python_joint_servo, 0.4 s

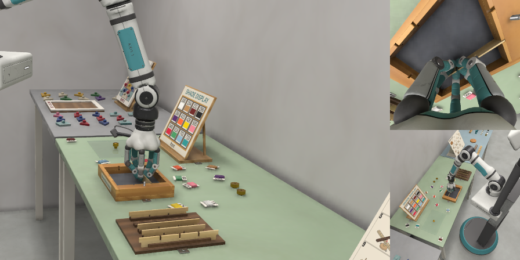R joints -6 55 105 8 23 -20, 532 63 894, -5 5 -100, 95 31 -3, 10, tips 0 -8 145, 11 -2 147, 7 13 147, -7 14 147, -11 -1 148. Torso joints 878. Base. Camera 628 -1532 1394, 4 98 -21, 100 -3 6
arm.servo_j([-0.102, 0.967, 1.831, 0.143, 0.393, -0.344])
arm.gripper.move(0.010)
arm.move_thumb(0.000, -0.008, 0.145)
arm.move_index(0.011, -0.002, 0.147)
arm.move_middle(0.007, 0.013, 0.147)
arm.move_ring(-0.007, 0.014, 0.147)
arm.move_little(-0.011, -0.001, 0.148)
torso.move(0.878)
base.move(0.000, 0.000, 0.000)

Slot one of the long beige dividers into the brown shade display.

arm.gripper.move(0.022)
arm.move_thumb(0.000, -0.023, 0.146)
arm.move_index(0.023, -0.003, 0.147)
arm.move_middle(0.012, 0.015, 0.147)
arm.move_ring(-0.011, 0.016, 0.147)
arm.move_little(-0.024, -0.002, 0.148)
